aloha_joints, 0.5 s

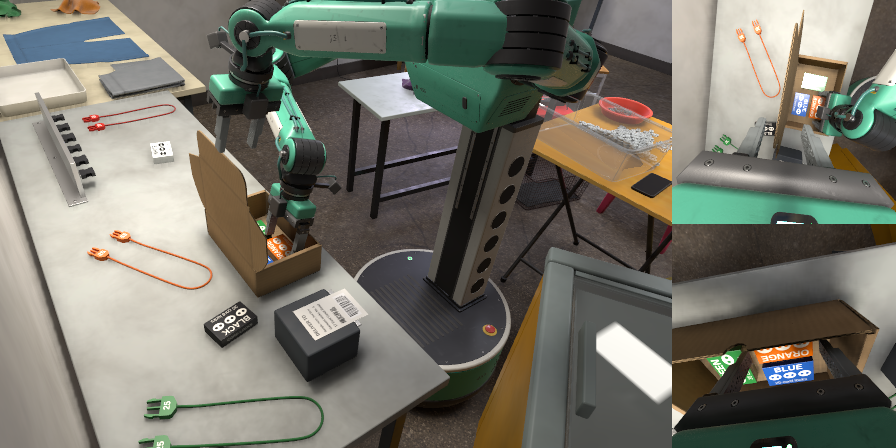R joints 70 11 -90 86 56 -80 75, 614 47 42, 26 1 -97, -4 100 0, 96. L joints 113 21 -111 77 114 -69 -38, 709 63 323, 15 -20 -97, -99 -4 -15, 50. Torso joints 658. Base. Camera 1004 778 744, -46 -64 -62, -83 55 5
[1.970, 0.369, -1.930, 1.341, 1.988, -1.211, -0.667, 0.46, 1.229, 0.194, -1.569, 1.493, 0.982, -1.404, 1.306, 0.87, 0.658, 0.000, 0.000, 0.000]

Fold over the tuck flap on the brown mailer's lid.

[1.970, 0.369, -1.930, 1.340, 1.988, -1.212, -0.667, 0.46, 1.340, 0.362, -1.566, 1.767, 0.902, -1.379, 1.223, 0.57, 0.658, 0.000, 0.000, 0.000]
